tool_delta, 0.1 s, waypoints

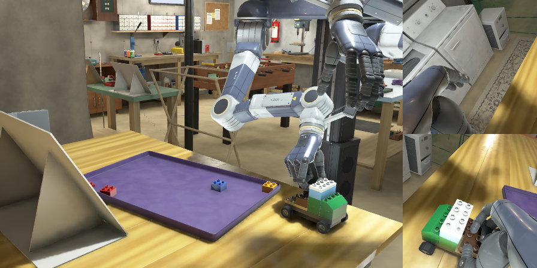R 278 390 884, 22 94 -27, -74 -1 -67, 10, tips 18 29 107, 18 65 108, 6 44 66, -10 42 58, -21 41 53. L 247 127 711, -16 99 -2, -19 -1 98, 96, tips 15 12 123, 21 -106 124, 4 -106 125, -13 -107 122, -28 -104 102. Base. Camera 1426, 0 27 96, 100 -1 0

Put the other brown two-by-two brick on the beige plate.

R503501502500500499496t500503499i500497499m500500499r500500499l500501499 L500500500500500500500 B500500500
